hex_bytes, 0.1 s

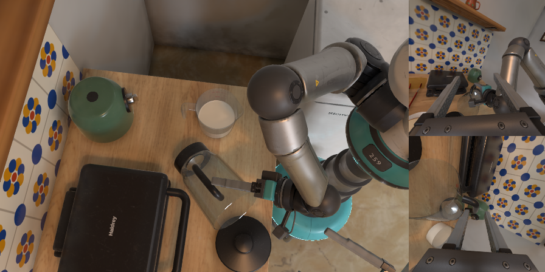R 39 871 174, -86 44 24, -47 -88 -6, 36. L 192 688 10, -82 7 56, 50 -39 78, 80. Camera 1072, 0 95 31, 100 0 0

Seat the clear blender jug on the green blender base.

7F57FA86D7F880C7DA8B5800800800800800800000
